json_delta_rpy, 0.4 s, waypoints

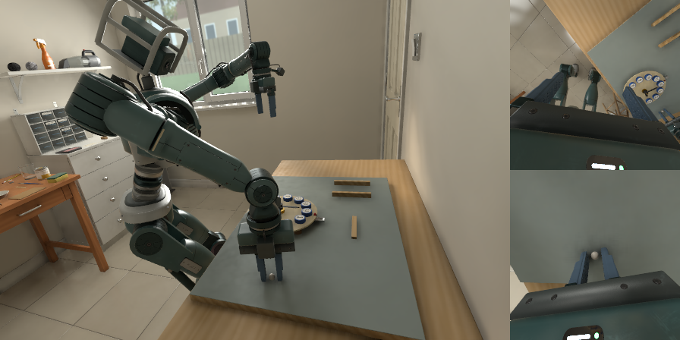R 178 -573 31, 0 0 -100, 91 -42 0, 24. L 410 -76 291, 0 0 -100, 0 -100 0, 110. Base. Camera 30 -1015 453, 29 89 -36, 93 -35 -13

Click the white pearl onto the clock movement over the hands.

{"right": {"position": {"x": 0.0, "y": 0.0, "z": 0.1}, "grip": 0.00}}
